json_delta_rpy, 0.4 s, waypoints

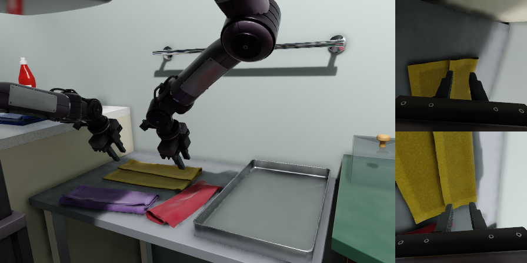R 500 7 788, 53 0 -85, 85 0 53, 30. L 490 260 787, 53 0 -85, 85 0 53, 30. Base. Camera -257 -432 1104, 86 44 -25, 44 -90 -4

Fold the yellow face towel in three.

{"right": {"position": {"x": 62.4, "y": 16.9, "z": -0.1}, "rotation": {"roll": -0.2, "pitch": 21.6, "yaw": 0.0}, "grip": 0.38}, "left": {"position": {"x": 58.2, "y": -27.3, "z": 0.4}, "rotation": {"roll": 0.2, "pitch": 22.0, "yaw": 0.1}, "grip": 0.38}, "base": {"forward": 0.1, "left": 0.0, "turn_left": 0.0}}
